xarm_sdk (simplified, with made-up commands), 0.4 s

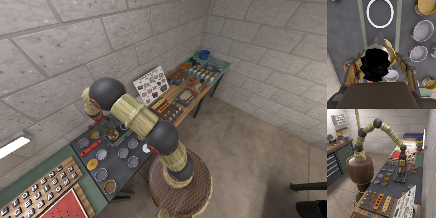R 626 99 142, 0 0 -100, -100 0 0, 78. Base. Camera 28 135 961, 39 -48 -79, -77 -64 1
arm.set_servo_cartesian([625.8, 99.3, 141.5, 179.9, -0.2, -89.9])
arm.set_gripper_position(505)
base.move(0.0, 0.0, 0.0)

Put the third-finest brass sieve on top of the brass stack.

arm.set_servo_cartesian([625.7, 99.1, 141.1, 179.9, -0.2, -89.9])
arm.set_gripper_position(626)
base.move(-0.1, 0.0, 0.0)
